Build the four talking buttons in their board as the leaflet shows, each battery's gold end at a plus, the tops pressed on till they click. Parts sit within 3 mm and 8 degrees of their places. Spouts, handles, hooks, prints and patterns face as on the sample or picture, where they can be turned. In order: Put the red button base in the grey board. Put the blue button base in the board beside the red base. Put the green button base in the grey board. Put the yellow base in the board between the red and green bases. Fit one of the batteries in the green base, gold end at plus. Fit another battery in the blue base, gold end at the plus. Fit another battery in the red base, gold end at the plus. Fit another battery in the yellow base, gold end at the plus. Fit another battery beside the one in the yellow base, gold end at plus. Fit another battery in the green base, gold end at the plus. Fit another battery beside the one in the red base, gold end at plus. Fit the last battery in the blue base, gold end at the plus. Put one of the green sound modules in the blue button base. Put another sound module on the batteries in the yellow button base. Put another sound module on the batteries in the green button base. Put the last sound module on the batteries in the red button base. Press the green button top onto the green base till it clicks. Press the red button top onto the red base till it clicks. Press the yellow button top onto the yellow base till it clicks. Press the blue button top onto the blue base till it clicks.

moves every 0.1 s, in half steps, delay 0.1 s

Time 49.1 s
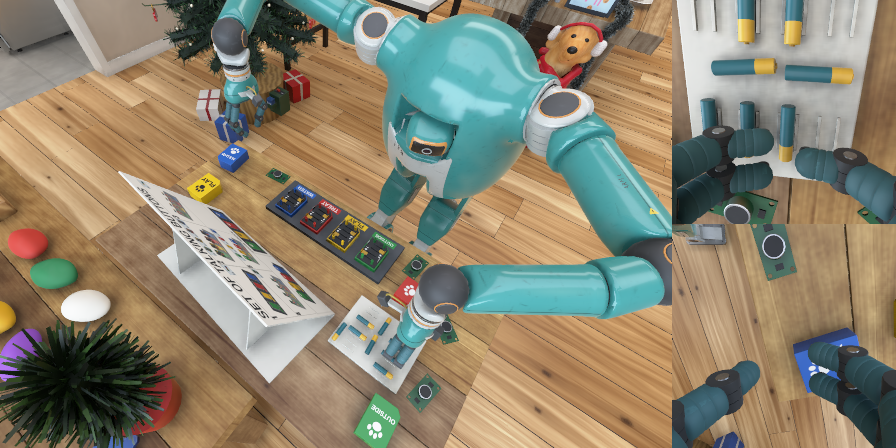C555 R446648433500600500428500430032t500475645i512524647m488525647e463582505 L540673294494599492561510578012t500515630i512486631m488486631e617602299

L500524500
L500522500
L500518500
hold
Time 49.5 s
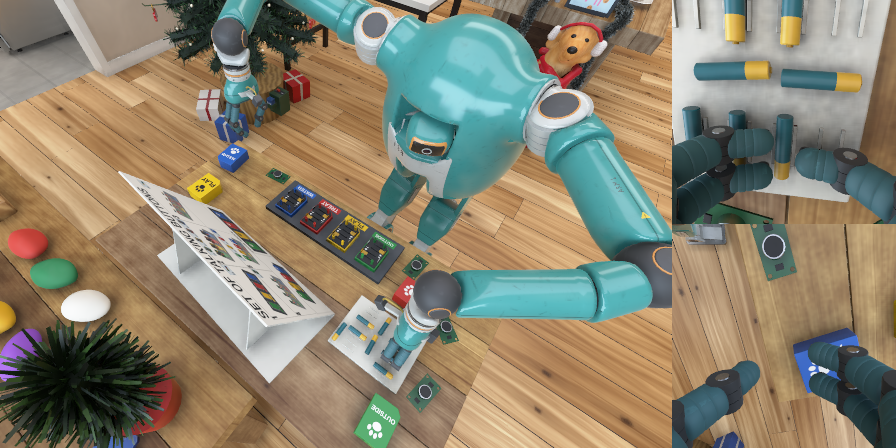C555 R446648433500600500428500430032t500475645i512524647m488525647e463582505 L540677294494600492561510579012t500515630i512486631m488486631e617604299

hold
L500500500t500496500i500504500m500504500
Lt500495500i500505500m500505500
Lt500495500i500505500m500505500
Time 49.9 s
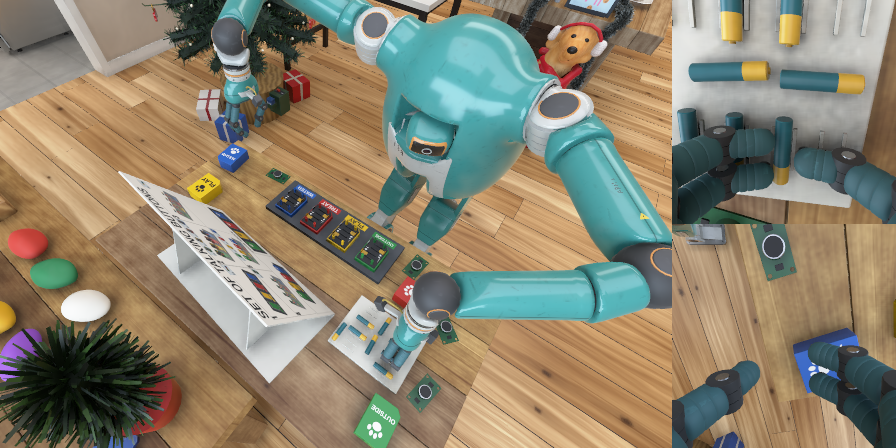C555 R446648433500600500428500430032t500475645i512524647m488525647e463582505 L540678294494600492561510579007t500513630i512488631m488488631e617604299

Lt500496500i500505500m500502500
Lt500500499i500501499m500501499
L500502500t500498498i500502498m500503498
hold
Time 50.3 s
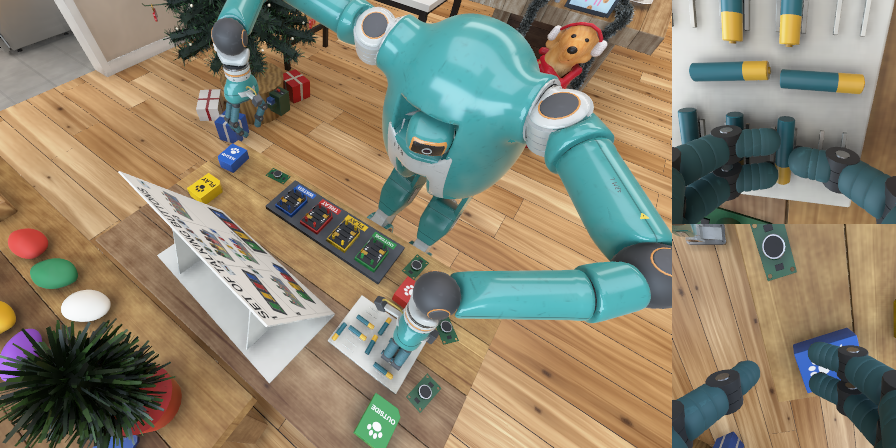C555 R446648433500600500428500430032t500475645i512524647m488525647e463582505 L539678294494600492561510579005t500512629i512490631m488490631e617604299

Lt500497498i500503498
Li500504498m500504498
Lt500496498
hold
hold
